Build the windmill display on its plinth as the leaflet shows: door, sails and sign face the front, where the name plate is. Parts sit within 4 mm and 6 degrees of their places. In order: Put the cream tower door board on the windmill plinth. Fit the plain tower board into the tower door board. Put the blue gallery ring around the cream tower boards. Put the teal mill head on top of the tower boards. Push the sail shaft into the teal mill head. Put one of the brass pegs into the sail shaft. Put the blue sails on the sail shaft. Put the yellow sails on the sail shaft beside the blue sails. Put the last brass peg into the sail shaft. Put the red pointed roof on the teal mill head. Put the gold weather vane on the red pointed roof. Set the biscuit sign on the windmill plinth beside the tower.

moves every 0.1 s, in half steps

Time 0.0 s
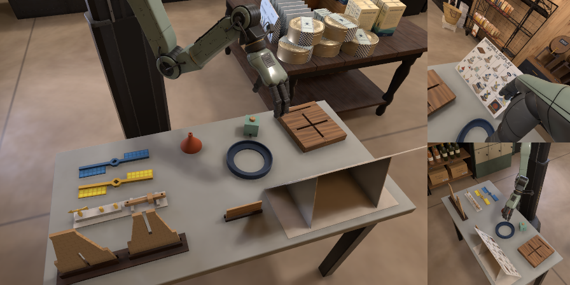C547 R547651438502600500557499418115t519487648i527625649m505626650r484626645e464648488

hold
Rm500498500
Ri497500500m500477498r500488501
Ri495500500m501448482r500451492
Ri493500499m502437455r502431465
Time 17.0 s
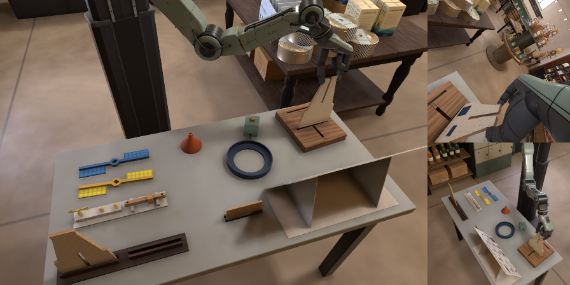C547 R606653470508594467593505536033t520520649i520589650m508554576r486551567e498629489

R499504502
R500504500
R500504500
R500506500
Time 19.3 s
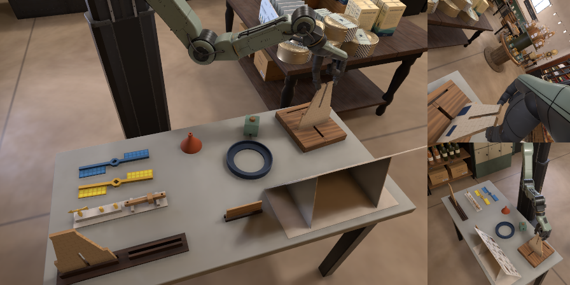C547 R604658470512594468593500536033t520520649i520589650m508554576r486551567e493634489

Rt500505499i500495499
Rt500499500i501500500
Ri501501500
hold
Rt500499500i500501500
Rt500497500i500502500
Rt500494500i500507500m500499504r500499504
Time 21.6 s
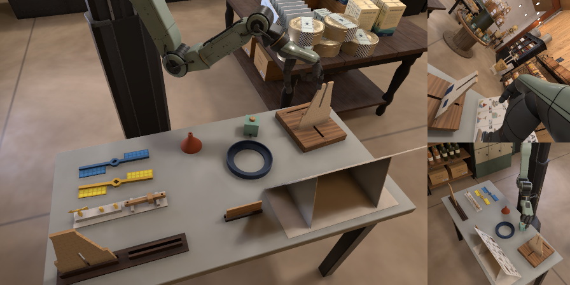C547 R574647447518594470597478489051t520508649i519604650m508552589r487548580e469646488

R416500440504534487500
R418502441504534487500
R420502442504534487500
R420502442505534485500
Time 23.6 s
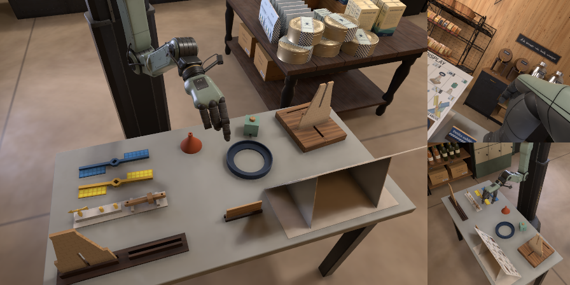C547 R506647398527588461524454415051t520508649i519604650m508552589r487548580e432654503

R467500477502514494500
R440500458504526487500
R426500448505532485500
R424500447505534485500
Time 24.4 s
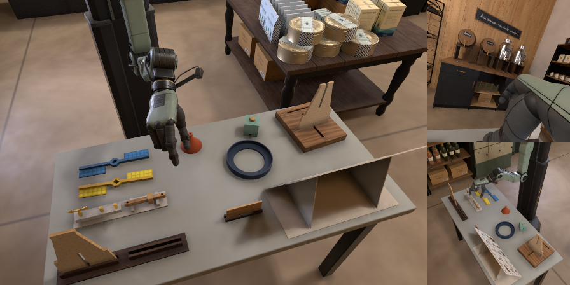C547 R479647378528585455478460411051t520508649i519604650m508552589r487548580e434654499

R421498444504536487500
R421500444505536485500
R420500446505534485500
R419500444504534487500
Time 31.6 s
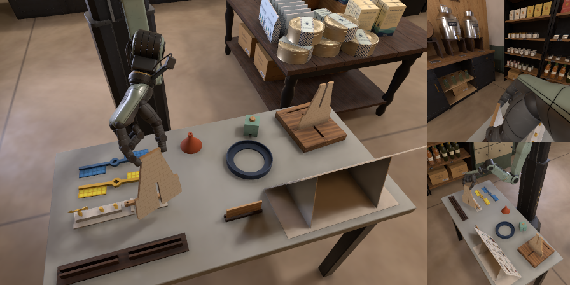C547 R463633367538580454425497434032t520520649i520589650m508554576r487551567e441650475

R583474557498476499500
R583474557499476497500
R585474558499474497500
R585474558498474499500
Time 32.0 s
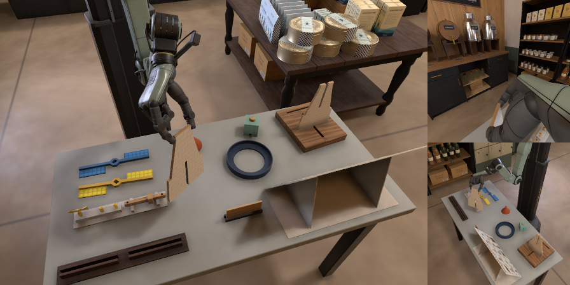C547 R482627381546579460439496421032t520520649i520589650m508554576r487551567e444651479

R583474557498476499500
R583474555498476499500
R585474556500476500500
R585472558500476500500
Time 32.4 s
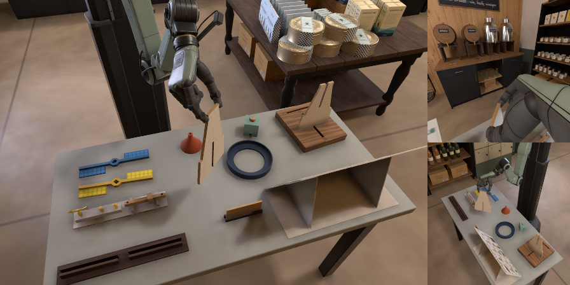C547 R498622392551579466451494413032t520520649i520589650m508554576r487551567e449650481

R585472558501476498500
R585472556501478498500
R585472556500478500500
R585474558500478500500
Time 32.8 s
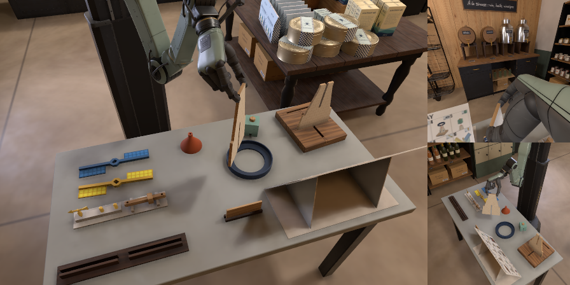C547 R519616407556579475468493406032t520520649i520589650m508554576r487551567e457648480

R585474558500478500500
R585474558502478501500
R585474558502478501500
R583474557502478501500
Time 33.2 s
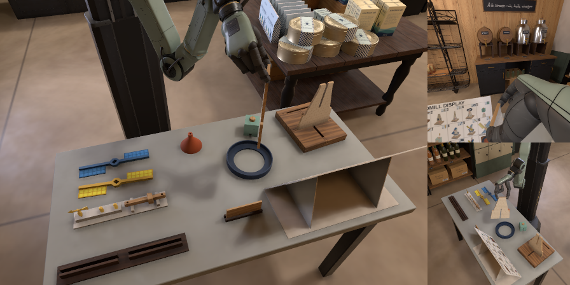C547 R538610420559580485483494402032t520520649i520589650m508554576r487551567e468645480

R583474557502480501500
R584476560502480501500
R584476560503480499500
R584476560503480499500
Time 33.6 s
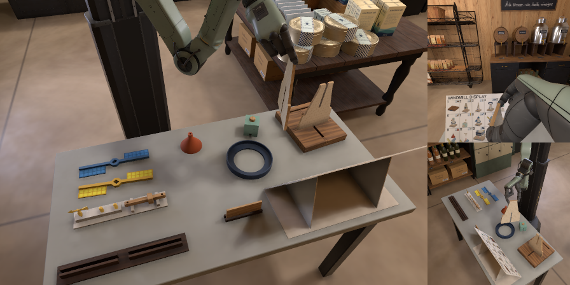C547 R557605434560580494498495400032t520520649i520589650m508554576r487551567e480640482

R582476559502480501500
R582478559502482501500
R582478559504482501500
R582478559504482501500
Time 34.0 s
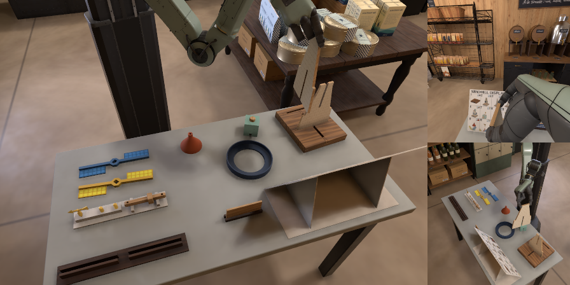C547 R575600448558581504512497401032t520520649i520589650m508554576r487551567e492633486

R582480559502482501500
R584484560502480501500t501521496
R580486558502480501500
R572494552502482501500
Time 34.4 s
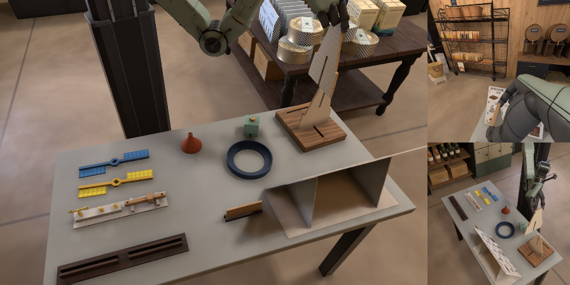C547 R594597462555582514526498403032t520520649i520589650m508554576r487551567e502626490

R564500545503484499500
R546508533503488499500
R528514519503492499500
R514512509
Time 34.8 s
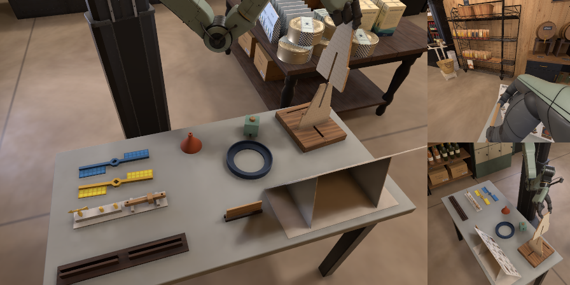C547 R603600469554582519534500406032t519520649i520589650m508554576r487551567e506623492

R503510503500498500500
R500504500500498500500
hold
hold
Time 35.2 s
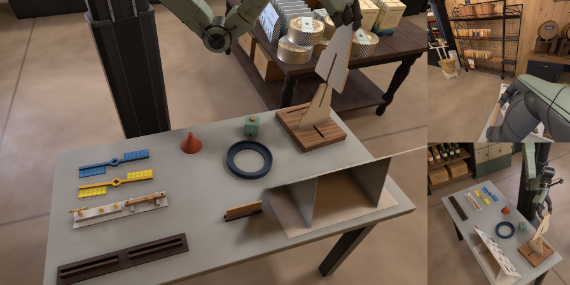C547 R603601469554582520535500406032t519520649i520589650m508554576r487551567e505623492

hold
R500520500
R501540503
R501556503500498500500
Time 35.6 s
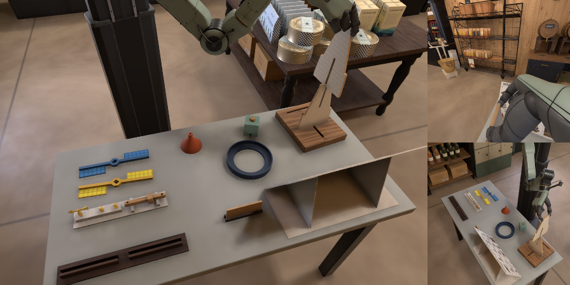C547 R604607469554582520535500406032t519520649i520589650m508554576r487551567e503626493

R500562500
R498574499
R500578500
R500572500
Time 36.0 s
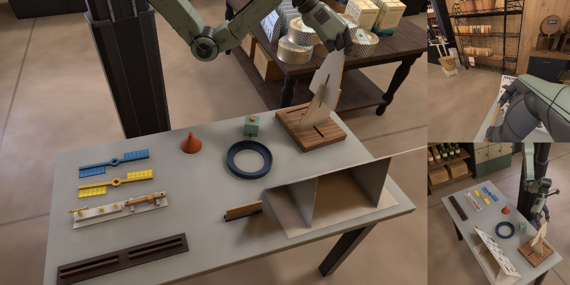C547 R604623469553582521536500407032t519520649i520589650m508554576r487551567e494633493

R498564499
R498554499
R498544499
R498542499
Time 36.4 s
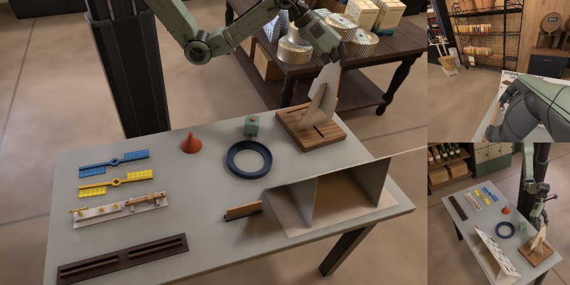C547 R604632469554582520536500407032t521521649i520590650m508554576r487551567e488637494

R500554500
R502558501
R504566501
R504570501
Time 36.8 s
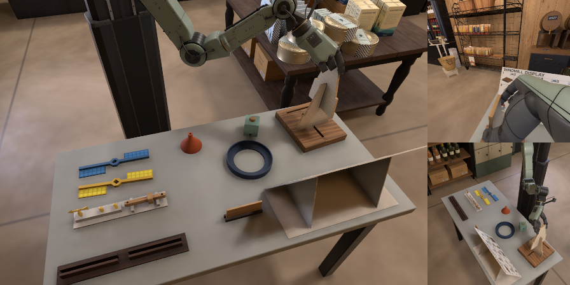C547 R603640469555581520536499407042t525514649i520596650m508554576r487551567e485639495

R501572503
R501570503
R504566501
R504558501
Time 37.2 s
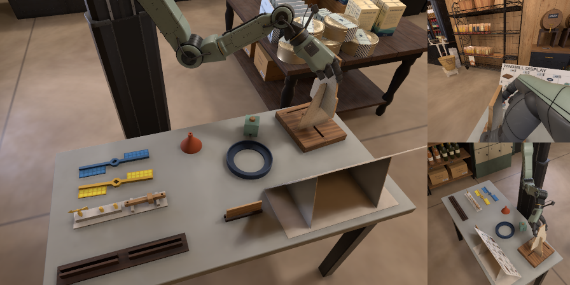C547 R603647469556581520536499407052t527508649i520602650m508554576r487551567e481641495

R501552503
R501546503
R503540503
hold
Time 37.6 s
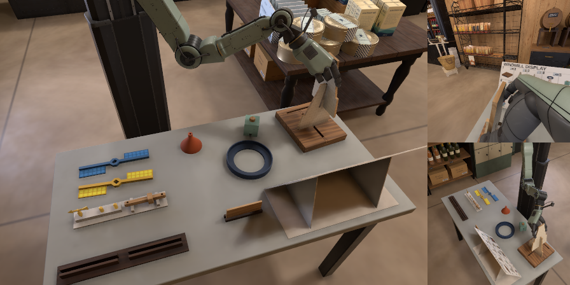C547 R603650469556581520536499407056t526505649i520605650m508554576r487551567e480642495

hold
R504520501
R504506501
R508498502
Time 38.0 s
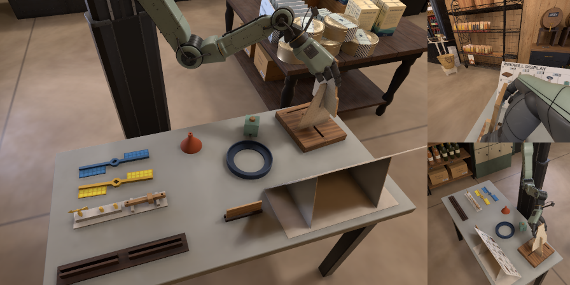C547 R603649469554581520535500407056t523505649i519605650m508554576r487551567e481642495

R510492503
R511494504t500537496i504463495
R513496504
R511500505
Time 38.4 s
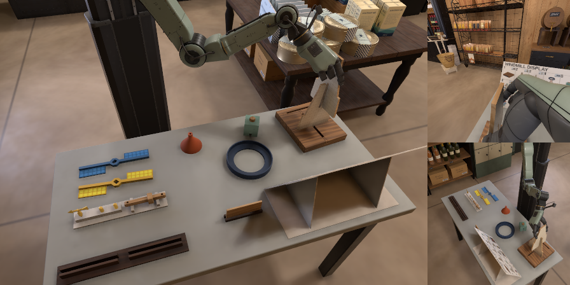C547 R606648470553582520536500407056t521505649i519605650m508554576r487551567e484640495

R508504502
R502504501t503537496
R498506499
hold
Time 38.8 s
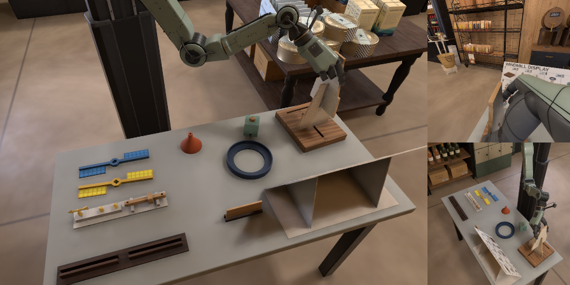C547 R607649470554582520536500407056t523505649i519605650m508554576r487551567e484640495

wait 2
Rt500519500i501481500
Rt499500500i500499500
Rt500499500i500501500
hold
Rt500501500i500501500
